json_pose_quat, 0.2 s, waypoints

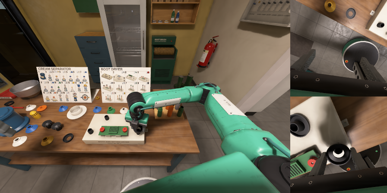R 422 -57 116, 0 0 -100, -51 -86 0, 57. L 400 428 316, 0 0 -100, 0 -100 0, 110. Base. Head -15 42. Camera 135 -20 618, 72 -19 -67, -26 -97 0
{"right": {"position": [0.422, -0.057, 0.116], "rotation": [0.001, -0.965, 0.263, -0.002], "gripper": 0.057}, "left": {"position": [0.400, 0.428, 0.316], "rotation": [0.001, 1.000, 0.000, -0.001], "gripper": 0.110}, "base": [0.000, 0.000, 0.000], "head": [-0.262, 0.733]}

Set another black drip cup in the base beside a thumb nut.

{"right": {"position": [0.422, -0.057, 0.114], "gripper": 0.051}, "left": {"position": [0.400, 0.427, 0.316], "rotation": [0.000, 1.000, 0.000, -0.001]}}
